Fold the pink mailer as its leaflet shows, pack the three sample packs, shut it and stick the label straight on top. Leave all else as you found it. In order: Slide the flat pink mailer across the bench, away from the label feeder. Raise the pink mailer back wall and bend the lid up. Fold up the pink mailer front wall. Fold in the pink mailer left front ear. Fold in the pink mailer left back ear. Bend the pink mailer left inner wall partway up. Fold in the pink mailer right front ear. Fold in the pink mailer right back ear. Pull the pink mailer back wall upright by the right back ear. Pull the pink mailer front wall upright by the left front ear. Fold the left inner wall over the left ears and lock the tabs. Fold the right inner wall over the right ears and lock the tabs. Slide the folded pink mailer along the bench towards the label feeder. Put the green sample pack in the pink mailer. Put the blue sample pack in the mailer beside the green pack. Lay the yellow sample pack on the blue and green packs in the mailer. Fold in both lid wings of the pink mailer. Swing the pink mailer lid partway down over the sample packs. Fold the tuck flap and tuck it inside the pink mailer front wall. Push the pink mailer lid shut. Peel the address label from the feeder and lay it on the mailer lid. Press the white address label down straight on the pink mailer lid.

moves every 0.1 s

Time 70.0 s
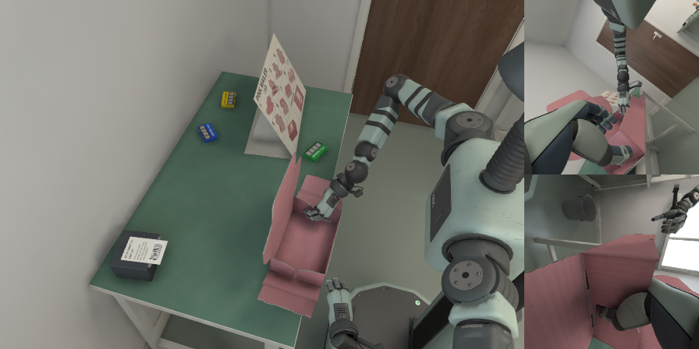C549 R539752428436574519471500404000t513533604i517543604m504541605r490539602e606681497 L549737351497577564505564424040t513487605i517434606m503435606r489434602e576670257

L507537463521491502500
L501535465517494502500
L491532466514497502500
L483530468512499502500e501554518
L479522478508500502500
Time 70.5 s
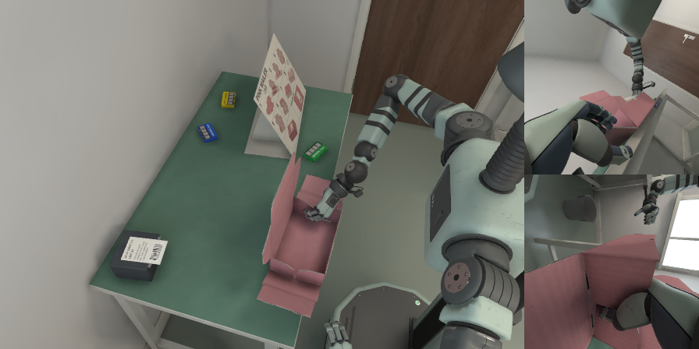C549 R539752428436574520471501404000t513533604i517543604m504541605r490539602e606681497 L547754333488554583508584447040t513487605i517434606m504435606r489434602e573691263

L477513488504499501500
L473503501502499501500
L473499509
L476498512
L482498511
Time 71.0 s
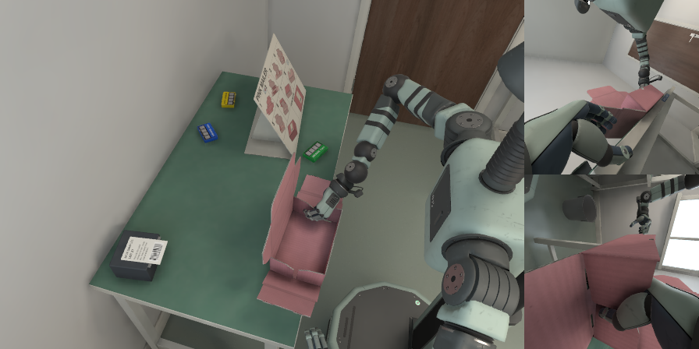C549 R539752428436574520471500404000t513533604i517543604m504541605r490539602e606681497 L534758333487550586508587450040t513487605i517434606m504435606r489434602e572702269

L490498507
hold
hold
L501500501
L501499501
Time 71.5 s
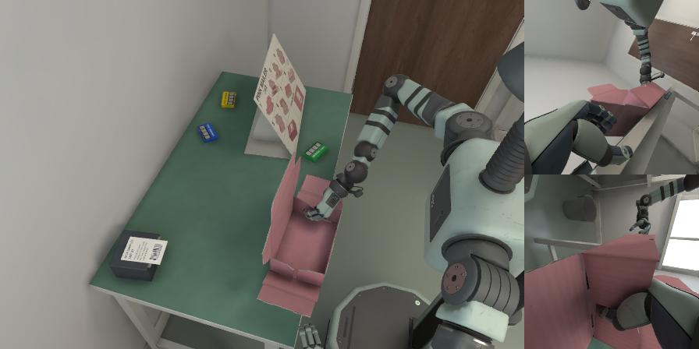C549 R539752428436574520471501404000t513533604i517543604m504541605r490539602e606681497 L532758334487550586508587450040t513487605i517434606m504435606r489434602e571702270

L500493504500501500500
L500486506499502500500
L499478511499503500500
Rt501527487i499486494m501491495r501494496 L499473515498505500500
L498470518497507500500
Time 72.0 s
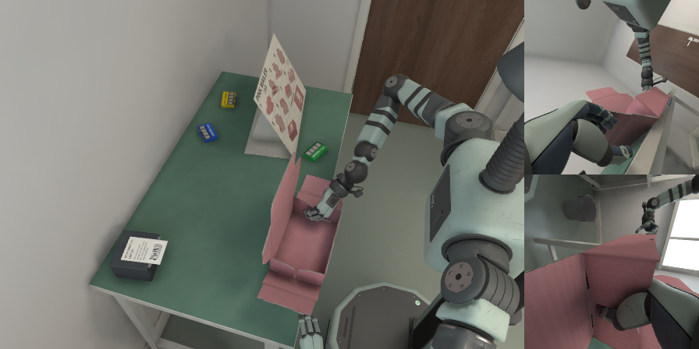C549 R539752428436574520471501404000t513533604i519544605m502541605r489539602e606681497 L531748340492552585505585448040t513487605i517434606m504435606r489434602e567693266

L499470520497508500500
Rt501527486i496485492m503490494 L499472522497508500500
L499474523496508500500
L498477527494510500500
L498479530492512501500
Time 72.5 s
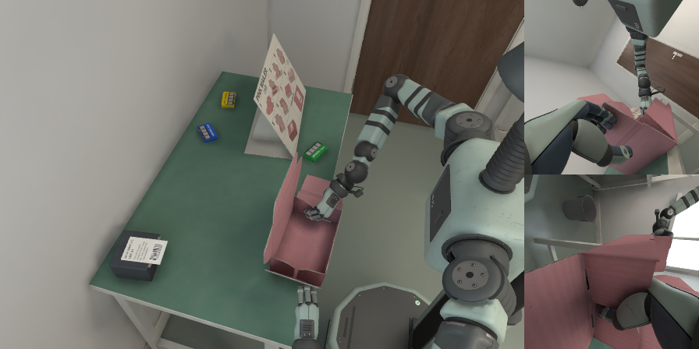C549 R539752428436574520471500404000t513532604i519543605m502540605r489538601e606681497 L530735352506559581496581441040t513487605i517434606m504435606r489434602e564681264

L499483532490513501500e486493507
L499488532489512501500
L500494531489510502500i501500500
L500497529490509502500
L500499527489507503500
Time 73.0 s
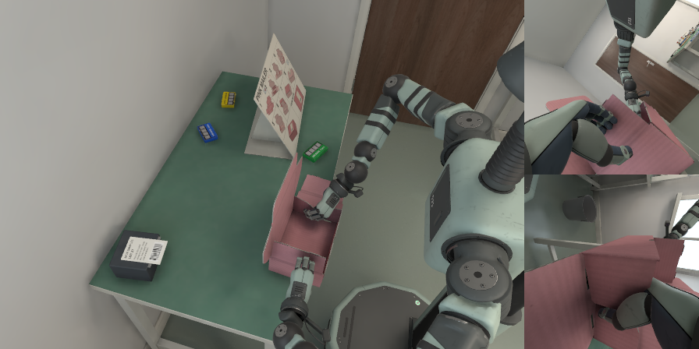C549 R539752428436574520471500404000t513532604i519543605m502540605r489538601e606681497 L530731367518573566482569430039t513487605i518435606m504435606r489434602e554679270

L499500525487506504500
L499506523482505505500
L499513520477504507500
L500518514475502508500i499498500
L501519509475500509500
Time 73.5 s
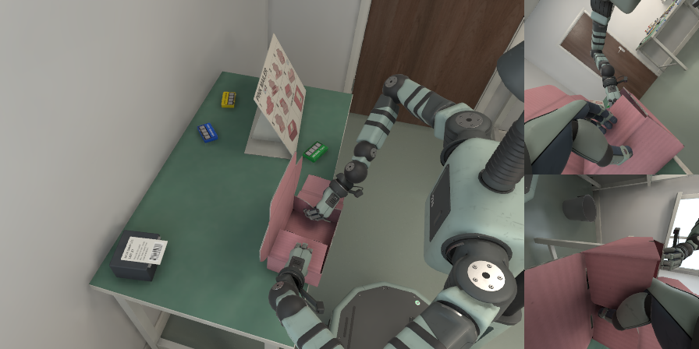C549 R539752428436575520471501404000t513532604i519543605m502540605r489538601e606681497 L529737376512593534470537412040t513487605i518434606m504433606r489434602e543673281

L500519507477499508500m499500500e482492524
L498518507481499507500e483497525
L497520507485500505500
Rt501528485i497484491r502495498 L498522505489500504500
L499522502492500503500m500502500
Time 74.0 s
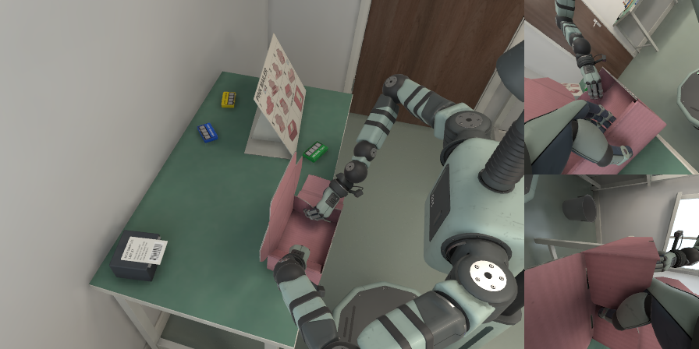C549 R539752428436575520471501404000t513533604i518543605m502540605r490538602e606681497 L527748378502600507468507406041t513487605i517434605m503433605r489434602e535671293

L501520500494500502500i500501500
Ri499485492r501496497 L501516500494499502500
L501510501495499502500m500502500
L501504501497500501500
L501501500i501501500
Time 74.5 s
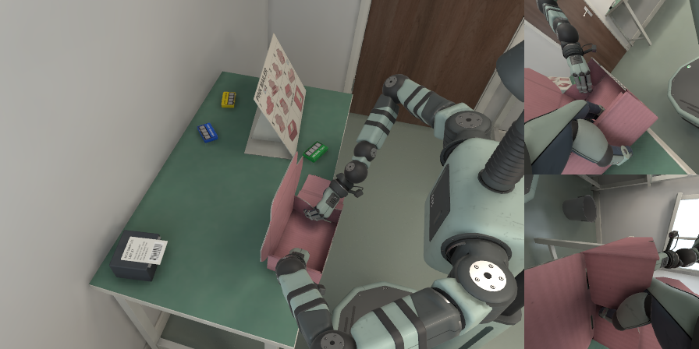C549 R539752428436574520471501404000t513533604i516544605m502541605r490539601e606681497 L527754378499600499468499405040t513487605i517434605m503434605r489434602e532672298

hold
Rt501527486i500485493r500497498
L500500499499500500500i500502500r500501500
L500501498497501501500i499505500r500505500
Ri499483492r501496498 L499501497495501502500t500499500i499501500
L498500496494501502500t500488498i499506499m500503499r500505500
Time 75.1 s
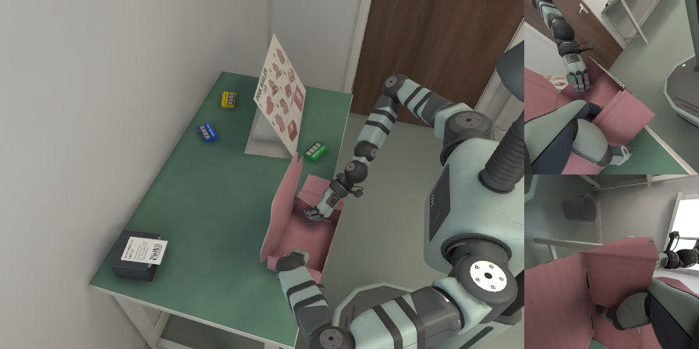C549 R539752428436574520471501404000t513533604i517544605m502541605r490539601e606681497 L527754377498600494467494406038t513486605i517436606m503435605r489437602e532671299

L497499496494502502500t502477494i500511497m500506498
L497500495495501502500t503469490i500517496m501509498r500505499
L498500495496501502500t502479492i500517496m501509498r501506499
L499501496497500501500t501480493i499520495m500512497r501507498
Lt501482493i499520494m500512497r500507499
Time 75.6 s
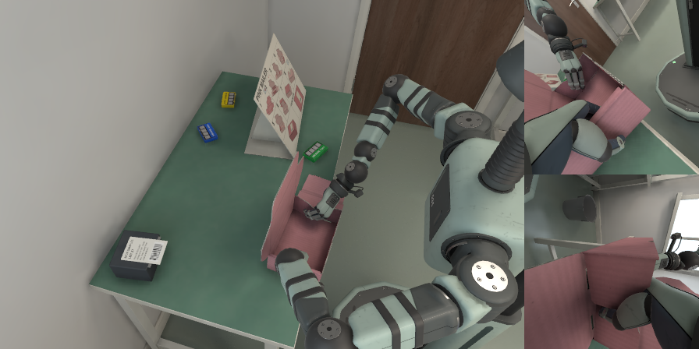C549 R539752428436574520471501404000t513533604i517544605m502541605r490539601e606681497 L526754376495599488465487407015t514470602i518443604m503442604r490442601e530669302

Lt501482493i499518495m500510498
Lt502482492i500516495m500508498r500502500
Lt502482493m500506499r500502500
Rt500526486r501498499 Lt502483493i500512496m500505499
Lt502482492i499512496m500505499r500502500
Lt502481491i499513495m500506498r500502500
Lt502480491i499514495
Lm501507498r500502500
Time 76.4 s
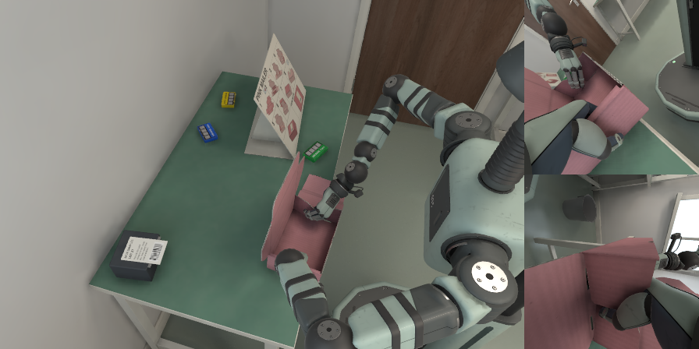C549 R539752428436574520471501404000t513533604i517544605m502541605r490539601e606681497 L525754375495599487465486407004t513467602i518450604m503449604r490448601e530669302

hold
L501499500502500499500
L501499499505500498500t502478490i499514494r500502500
L500499499508500497500
L500499499510501497500
Ri500483491m502489493r500499499 L500499498510500497500i498515494m500508497r500503499
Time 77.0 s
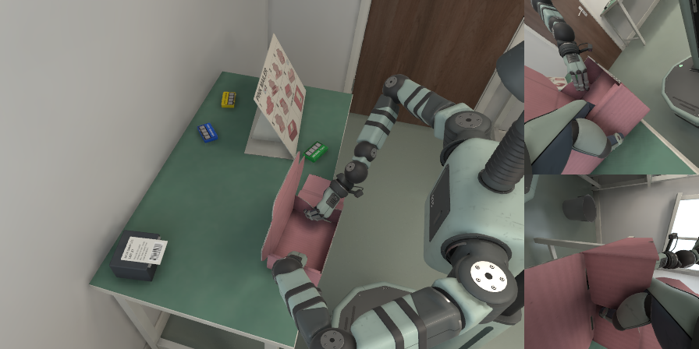C549 R539752428436574520471501404000t513533604i517544605m502541605r490539601e606681497 L525754375499600497465497407004t513466602i518450604m504449604r490448602e532671298

L500499498510500496500
L500500499509500497500
Rm501490494 L500499499507500498500
L500499499504500498500
Li501516493r501505498
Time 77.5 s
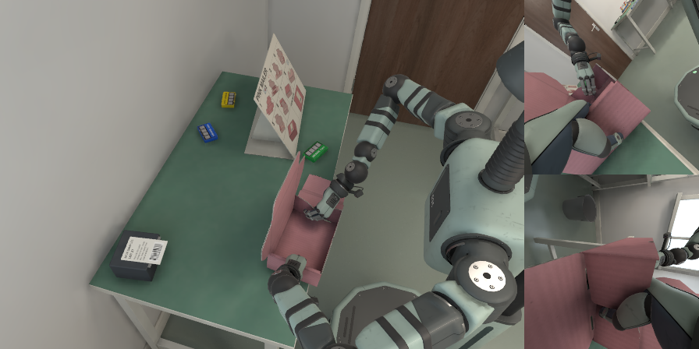C549 R539752428436574520471500404000t513533604i516544605m504541605r490539601e607681497 L525754375504599511464512407003t513466602i516450605m504449605r489448602e535674293

hold
hold
hold
Rr500499500 Lt502481491
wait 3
L501499500
L502499499
hold
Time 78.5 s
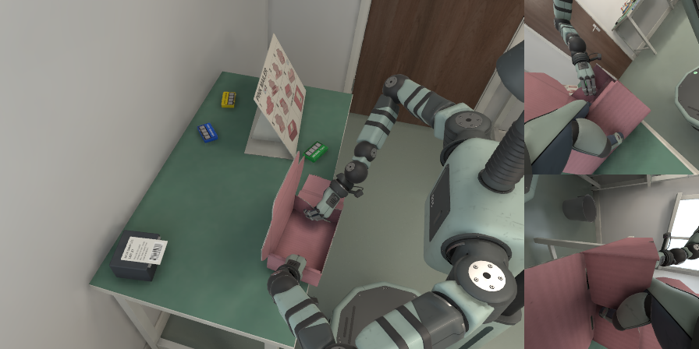C549 R539752428436574520471500404000t513534603i516544605m504541605r490540602e606681497 L526754375505599511465512407003t513466602i518450605m504449605r490448602e535674293

L501499499
hold
Lm500509495
Lt501484493i498515494m500509496
L501502500t500488495i498512495m500507496r500504498
L501505500t500492497i499510496m500506497
L501506501t500494498i500509496m500505497
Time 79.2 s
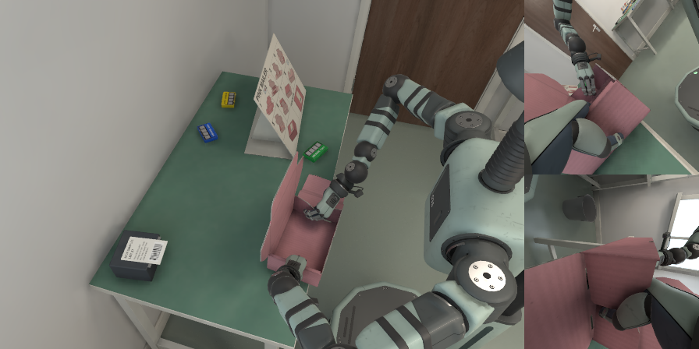C549 R539752428436574520471500404000t513534603i516544605m504541605r490540602e606681497 L526754375505599511465512407004t513466602i517450605m504449605r490449601e535674293

L501508501t500495499i500508497r501503499
L502510501m500504499r501502499
L502511500i500506498m500503499
L502512499t501491497i500504499m500501500r499499501
L502512499
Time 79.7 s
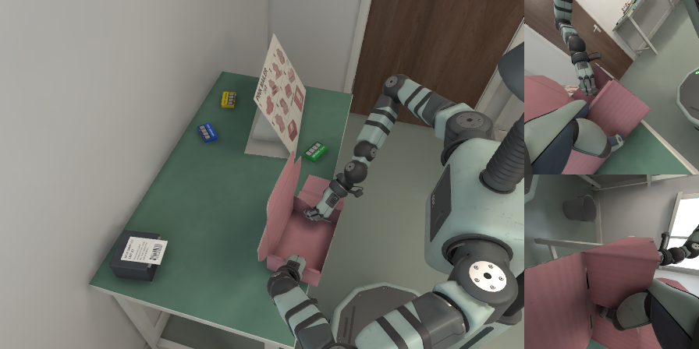C549 R539752428437575520471501404000t513534603i516544605m504541605r490540602e606681497 L525755376505599512465513407005t513469603i517451605m503450604r490449601e535675294

L503513499t501492497
L503513499r500501500
L503513499499500500500
L503514499
Lt500492498r500501500
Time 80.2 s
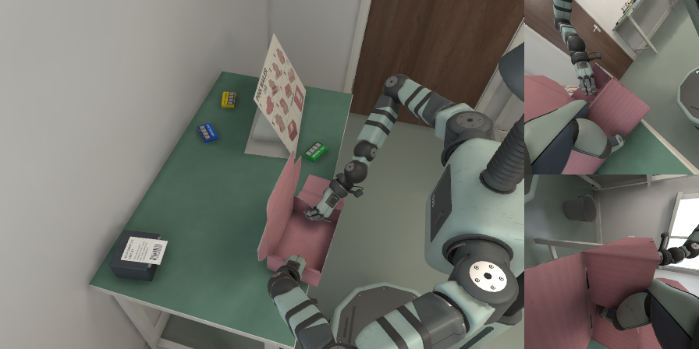C549 R539752428437575520471501404000t513534603i516544605m504541605r490540602e606681497 L525755376504599513465513407005t514469603i517451605m503450604r489449602e535675294

hold
hold
hold
R500500500500500500500 Lr500501500
hold
hold
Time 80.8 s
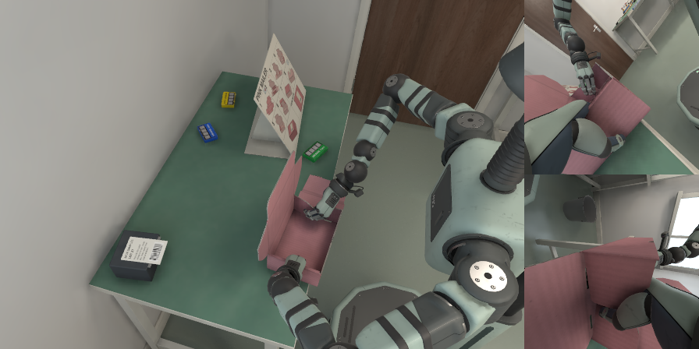C549 R539752428437575520471501404000t513534603i516544605m504541605r490540602e606680497 L525755376504599513465513407006t514469604i517451605m503450604r489450602e534675294

Rt500525487i500482491r500499500 Lr500502500
R500500500500500500500
hold
Lr500502499
hold
Rt499520491i499486493m500492495 L503513498t500494498i500502499
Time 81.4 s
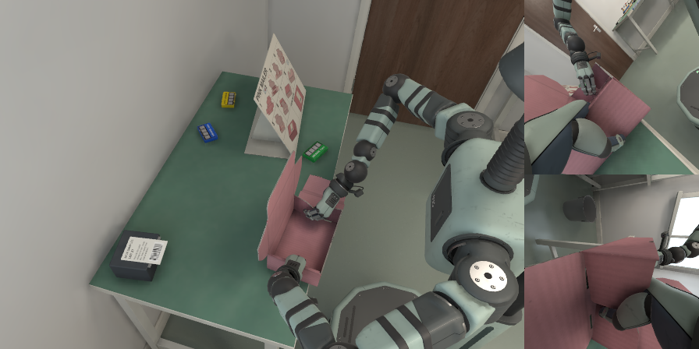C549 R539752428438575520470501404000t513534603i517544605m504541605r490540602e606680497 L525755376504599513465513407006t514469604i517452605m503450604r489450602e534675294

R501501500500499502500t499507498i500495498m500497499 L503512498t500498500i500501500m500501500r500501500
R502502499500499503500t500499500i499500500m500501500r500501500 L503510498t500501500i500499500m500499500r500499500
R502502499500499502500i497501500 L503506498
R502500499t499500499i499501500m501501500r500502500 L503501498t500501500i500499500m500498500r500498500
R502495499500499499500i499501500m500501500r500502500 L503493498i500499500m500498500
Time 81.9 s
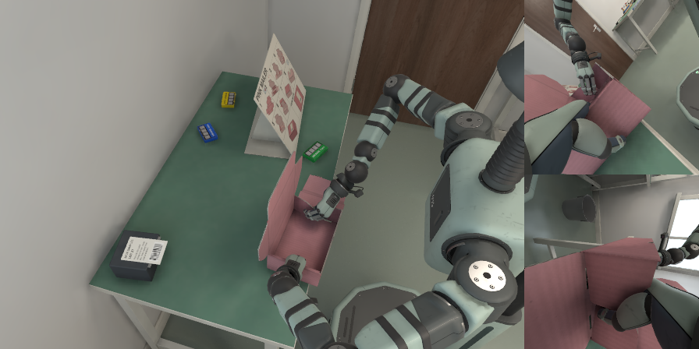C549 R539752428436574519471500404001t514531604i518546606m503543606r490541602e607681497 L525755376505599512465513407009t514471604i517450605m503449605r489449602e535674294

R503489499499499498500t499498500i499503500m500503500r500504500 L502481498498500501500t500503500i500497500m500497500r500497500
R505477499497500494500t499494500i499508500m501509500r500509500 L501461499496500502500t500507500i500492500m500493500r500492500
R508467501495500489500t499488500i500510499m501513500r500512500 L501449501493500502500t500511500i500489500m500490500r500489500
R510461505493500484500t500488501i501511500r500514500 L504456511489500504500t499513501i500488501m500489501r500489500e492472514
R512462511492501481500t500488501i501511500m500512500r500514500 L508474522487500505500m500492501r500492500
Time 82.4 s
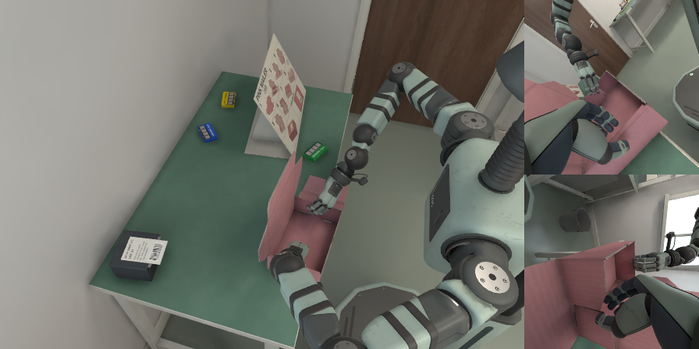C549 R543740428448584513472498404021t512521604i517556605m504554606r490553602e608669500 L526737377501600502465502406029t513481604i517439605m503439605r489438602e534663294

R514473516488501484500t500490500i501510500m500511499 L509498529490500503500i500495500
R514487519482501489500t500494500m500509500r500509500 L508518528495500501500
R514496520475501493500t500498500 L507537521
R514498521469502495500 L505545514
R514498522466503497500 L502539506
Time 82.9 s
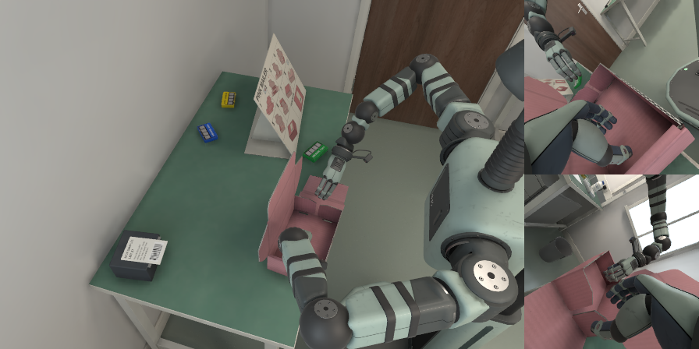C549 R550733437466592480468469410040t512513605i518565605m504565605r490566602e626667503 L529748389498600492465492407039t512487605i517434605m503435605r489434602e528667310

R516499522466504498500 L501526502e499517508
R520501520469505499500 L500517499500500501500e501514502
R525504518473505500500 L500513499
R534511513478506504500 L501509499
R542518509481507508500 L500509497
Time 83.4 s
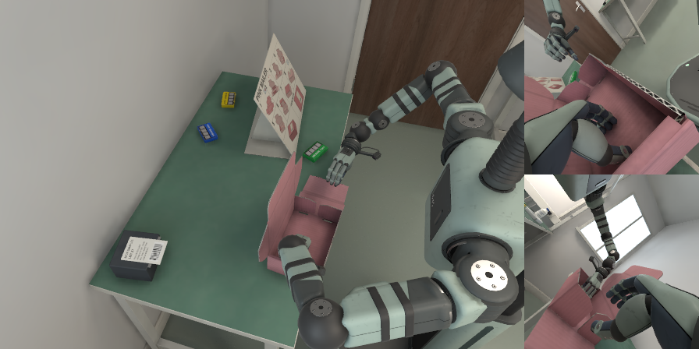C549 R562734446462570439462428441040t512513605i518566605m504566606r490566602e639672502 L529756390498600493465493407037t512487605i518436604m504437605r489434602e528672312

R543522508484508510500 L500510496m500496501
R539525506488509510500 L500510496i500497502
R535527505491510510500 Li500496501m500494501
R532526503491510510500 Li500495502
R524523502493510508500e506549483 Lm499494501
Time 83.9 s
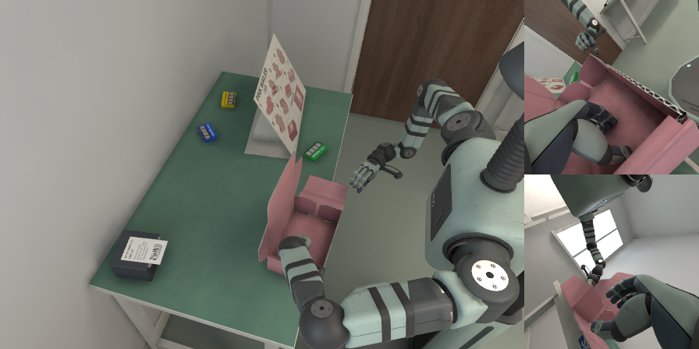C549 R581746450442547434468412465040t512513605i518566605m504566606r490566602e635690499 L529756390498600494464494407037t512487605i518437604m504436604r489434602e528673312

R513521501496510505500e522538482 Li500494502
R507520503498510503500e527530482 Li500493502
R506521503498510502500e526528479 Li500492501
R505521504498510502500e525528476 Li500491501m500497501
R505528505499511502500e525534467
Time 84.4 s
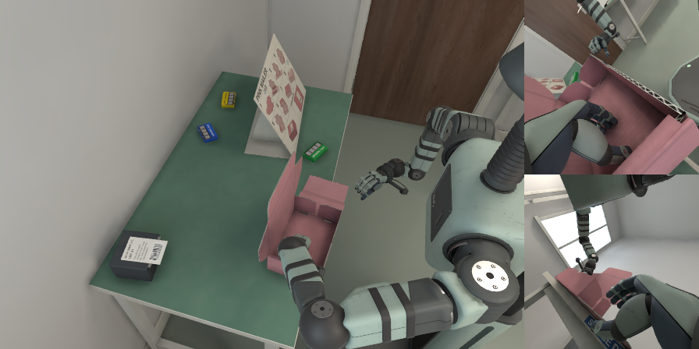C549 R586757452428540443469408475040t512513605i518566605m504566606r490566602e647707488 L529756390498600495464494407039t512487605i518437605m503433605r489434602e528673312

R504537506499514502500e524544452 Li500490501
R500540506499514501500e516546444 Lm500498502
R489534506e501535455 Li499489501
R478523506500503499500e490520476 Lm500499502
R475510505e487507496 Li499488500
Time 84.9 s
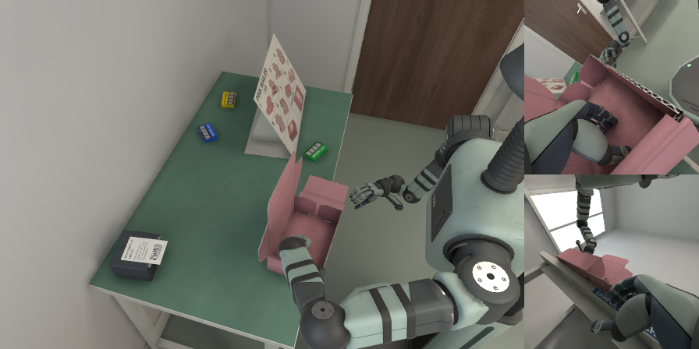C549 R582774455419537455467407482040t512513605i518566605m504566606r490566602e652726466 L529756390498600495464494407040t512487605i518437606m503432605r489434602e528673312

R478502504e490500506 Lm501500501
R483499502e492498508 Lm501500501
R488499501e494499505 Li499488500m501501501
Re497499503
R498499500
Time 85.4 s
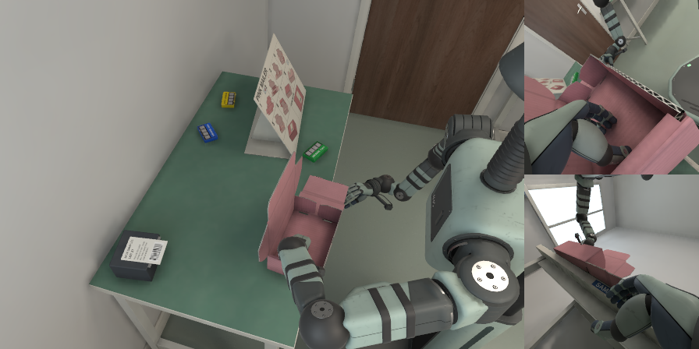C549 R574775456419538455467407482040t512513605i518566605m504566606r490566602e648726468 L529756390498600495464494407040t512487605i518435605m504433605r489434602e528673312

hold
Lm500502501
R500497500
R501489502500499500500 L501509496
R502480503501498499500 Li500489500
